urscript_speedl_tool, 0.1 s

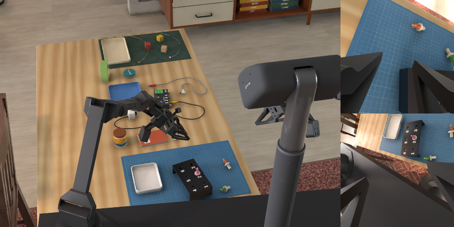R 269 979 1166, -69 72 12, 60 47 65, 66. L 35 1205 1364, 67 74 -2, 22 -22 -95, 35. Camera 2050, -1 63 78, 100 1 0

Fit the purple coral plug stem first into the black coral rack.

speedl(in_tool([0.000, 0.000, 0.000, 0.00, 0.00, 0.00]), a=5) # right
rq_move(0) # right
speedl(in_tool([0.024, -0.173, -0.006, 0.62, -0.10, -1.09]), a=5) # left
rq_move(121) # left
